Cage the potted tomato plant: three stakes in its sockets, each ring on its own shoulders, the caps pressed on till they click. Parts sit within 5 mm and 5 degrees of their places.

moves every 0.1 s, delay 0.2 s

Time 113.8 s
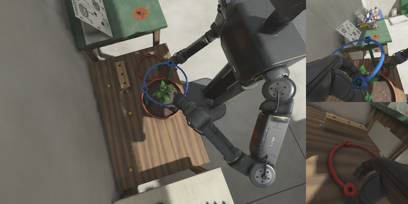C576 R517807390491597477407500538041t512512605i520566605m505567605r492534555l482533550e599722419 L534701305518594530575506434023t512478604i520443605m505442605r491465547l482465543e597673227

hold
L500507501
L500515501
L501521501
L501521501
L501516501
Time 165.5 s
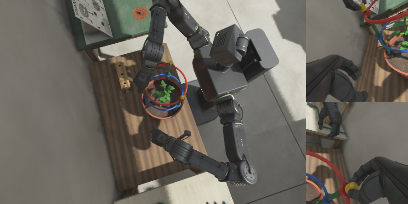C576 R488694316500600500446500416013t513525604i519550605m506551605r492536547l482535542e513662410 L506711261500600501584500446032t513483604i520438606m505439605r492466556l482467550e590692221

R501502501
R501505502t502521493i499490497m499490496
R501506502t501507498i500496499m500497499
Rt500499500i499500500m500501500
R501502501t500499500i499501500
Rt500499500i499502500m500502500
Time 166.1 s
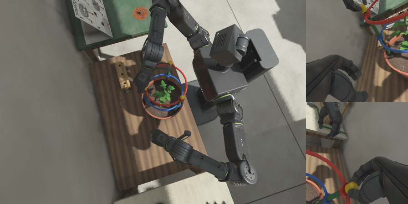C576 R488695316500600500446500416014t513524604i520550605m505552605r492536547l482535542e512662410 L506711261500600501584500446032t513483604i520438606m505439605r492466556l482467550e590692221

Rt500498500i500502500m500502500
Rt500495500i500507500m500506500r500499501l500500501
Rt500493500i501509500m500508500l500499503
Rt500496500r500500504l500498505
Rr500499503l500499503
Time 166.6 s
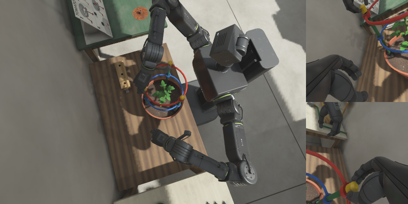C576 R488696316500600500446500416024t513519604i519556606m506557605r492535547l482535543e512662410 L506711261500600501584500446032t513483604i520438606m505439605r492466556l482467550e590692221

R501497502i500502500m500502500r500499506
R501486503500501500500t500494500i500507500m500507500l501500501
R499476507t500488500i500512500m500512500r500500504
R494475523500504500500t500488500i500512500m500512500l500500501
R488483541500507500500r500500501l500500501e508502528
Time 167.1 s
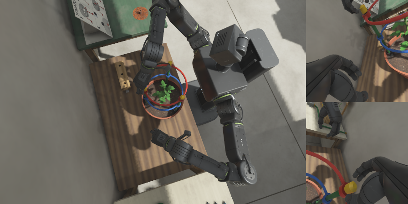C576 R488694316500600500446500416039t513514604i520565606m506566605r492534554l482533547e512662410 L506711261500600501584500446032t513483604i520438606m505439605r492466556l482467550e590692221

R483491556500510500500l500500501e510507540
R482496563501511500500l500500501e511510544
R482498564501511500500t500499500l500500501e510514544
R481499564501511500500l500500501e510517543
R481500564501511500500e511519541
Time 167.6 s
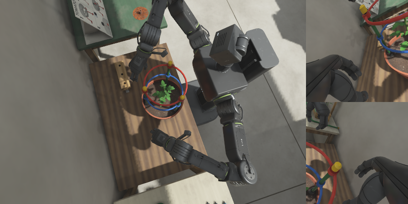C576 R482688334500600500437500422059t513503604i520575606m506576605r492534555l482533549e516663421 L506711261500600501584500446032t513483604i520438606m505439605r492466556l482467550e590692221

R481500564501511500500e511520539
R481500564501511500500e511521536
R482500562501511500500l501500501e511520532
R484500555501510500500e510519526
R487500544501508500500e508515520
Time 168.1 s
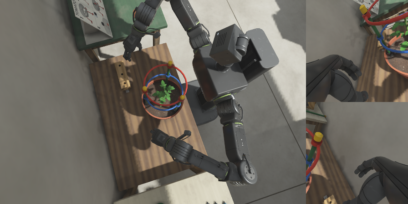C576 R475688357500600500427500432060t513503604i520575606m506576605r492534555l482533549e520671438 L506711261500600501584500446032t513483604i520438606m505439605r492466556l482467550e590692221

R492499529
hold
hold
hold
hold
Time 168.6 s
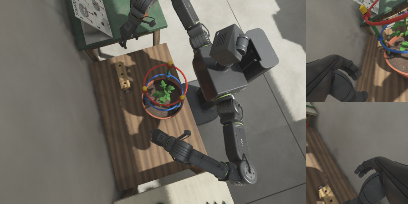C576 R470688373500600500421500439060t513503604i520575606m506576605r492534555l482533550e523677446 L506711261500600500584500446032t513483604i520438606m505439605r492466556l482467550e590692221

hold
hold
R501500500
R501500499
hold
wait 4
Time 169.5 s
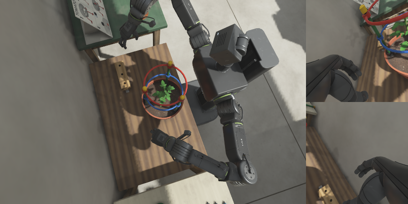C576 R470688373500600500420501439060t513503604i520575606m506576605r492534555l482533550e523677446 L506711261500600501584500446032t513483604i520438606m505439605r492466556l482467550e590692221

hold
hold
hold
hold
hold
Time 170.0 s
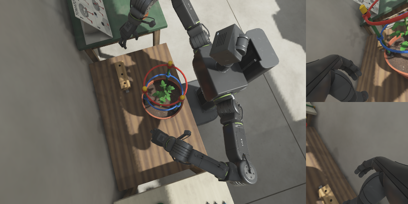C576 R470688373500600500420501439060t513503604i520575606m506576605r492534555l482533550e523677446 L506711261500600501584500446032t513483604i520438606m505439605r492466556l482467550e590692221

hold
hold
hold
hold
hold
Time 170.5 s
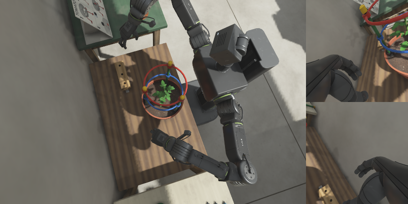C576 R470688373500600500420501439060t513503604i520575606m506576605r492534555l482533550e523677446 L506711261500600501584500446032t513483604i520438606m505439605r492466556l482467550e590692221

done
